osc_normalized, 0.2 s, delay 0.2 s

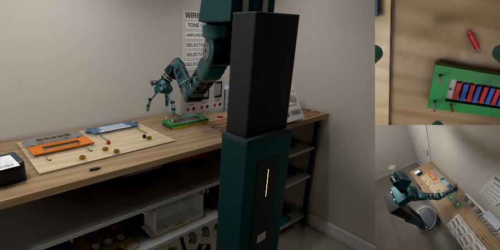R 619 -106 99, 9 0 -100, -34 -94 -3, 146, tips 0 -81 152, 70 41 153, -70 41 152. Base. Camera -742 779 503, 76 -59 -29, -61 -79 2

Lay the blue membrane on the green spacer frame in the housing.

[0.195, 0.126, 0.033, -0.185, -0.165, 0.541, -0.97, 0.000, 0.000, 0.000, 0.000, 0.000, 0.000, 0.000, 0.000, 0.000, 0.000, 0.000, 0.000]
